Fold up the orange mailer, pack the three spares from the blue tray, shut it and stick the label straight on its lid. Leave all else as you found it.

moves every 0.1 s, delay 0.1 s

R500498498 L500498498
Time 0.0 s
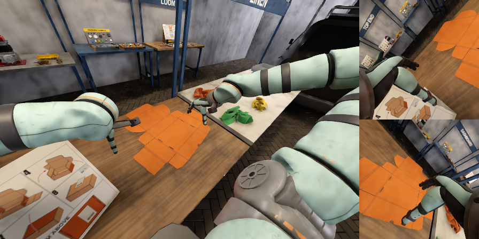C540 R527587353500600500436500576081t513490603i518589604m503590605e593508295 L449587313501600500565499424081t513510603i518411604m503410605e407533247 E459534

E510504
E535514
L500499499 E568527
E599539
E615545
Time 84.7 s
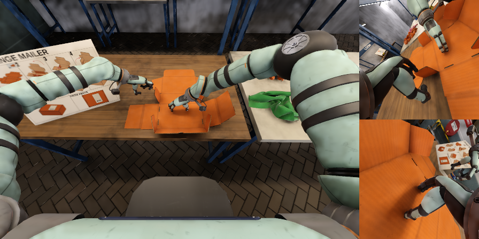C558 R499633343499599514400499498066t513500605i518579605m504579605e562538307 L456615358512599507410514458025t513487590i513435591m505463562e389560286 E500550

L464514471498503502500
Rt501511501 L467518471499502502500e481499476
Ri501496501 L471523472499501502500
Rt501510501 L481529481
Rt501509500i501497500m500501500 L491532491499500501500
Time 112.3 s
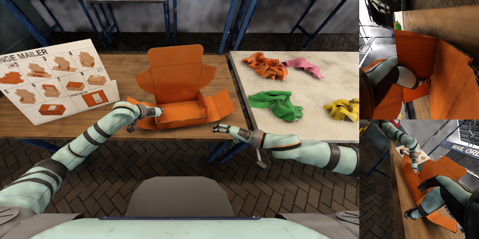C558 R543619299462589525426454550064t513501605i518577606m504578605e633559239 L471629338497575566400500496000t515467604i518458606m503458604e397605260 E500550

R551501508502498503500e501482489
R545503520502497503500e500496501 Le501502498
R535506532502497502500e498511514
R518509543501497501500e496525525
R502511549500497501500
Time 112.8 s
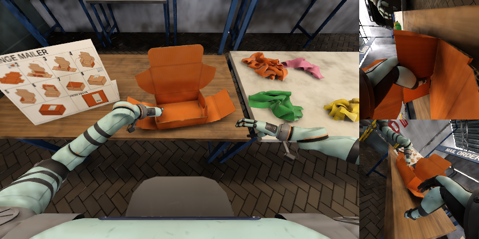C558 R571621308455586526426448543064t513501605i518577606m504578605e634552237 L471629338497575566400500495000t515467604i518458606m503458604e397605261 E500550

R493511550500497500500
R490509545501497500500
R492504526 Lt506466478
R497500508m499500500
R499498500
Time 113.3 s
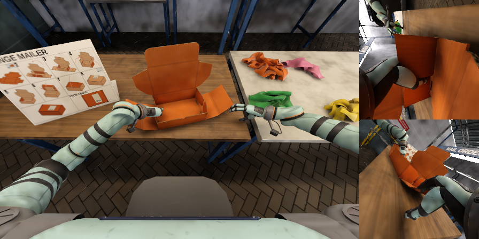C558 R569627330452585524425447539063t513501605i518577606m504577605e629567253 L471629337497575566400500495000t516467604i518457606m503460604e397605260 E500550

Rm499501500
hold
hold
R511498502498498497500
R528498506496494492500
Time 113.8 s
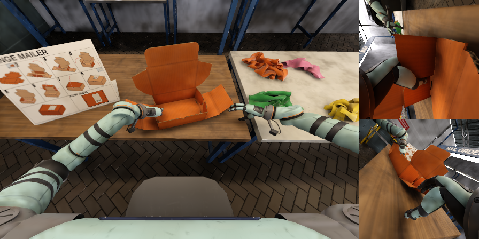C558 R570627331453585524424447539064t513501605i518577606m503577605e629567254 L471629338497575566400500495000t516467604i518457606m503459604e397605260 E500550

R530498516496491490500 Lt504466478
R518499529497491492500
R502499538498492496500
R489499542500492498500
R476499532501494500500
